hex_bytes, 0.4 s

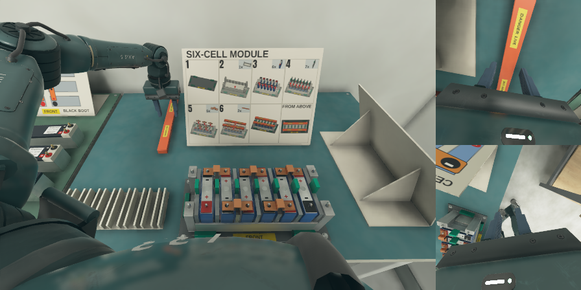R 404 306 92, 0 100 0, 59 0 -81, 29. L -185 444 574, 0 100 1, -100 0 -2, 49. Base. Head 24 47. Camera 489, 0 73 68, 100 0 0

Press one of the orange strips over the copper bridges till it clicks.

800800800800800800BB77FF8029308008008008D1800800800800800
